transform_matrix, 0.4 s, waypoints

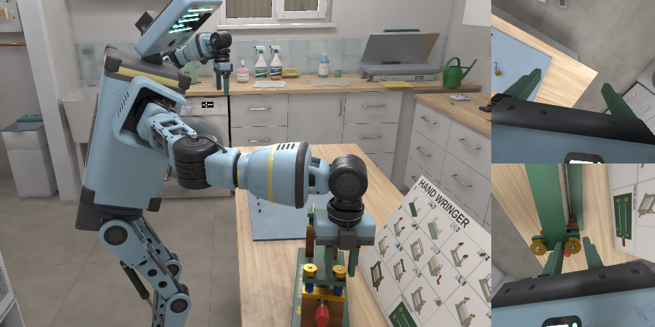R 330 -775 179, 0 0 -100, 93 -36 1, 35. L 388 304 335, 0 0 -100, 0 100 0, 110. Base. Camera -57 -1338 689, 29 88 -38, 95 -32 -1
right matrix: 0.358 0.934 0.004 0.330 0.934 -0.358 -0.004 -0.775 -0.002 0.005 -1.000 0.179; gripper: 0.035
left matrix: -1.000 0.000 -0.003 0.388 0.000 1.000 0.005 0.304 0.003 0.005 -1.000 0.335; gripper: 0.110
base: 0.000 0.000 0.000

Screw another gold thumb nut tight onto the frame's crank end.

right matrix: -0.457 0.889 0.002 0.331 0.889 0.457 -0.003 -0.775 -0.004 0.001 -1.000 0.179
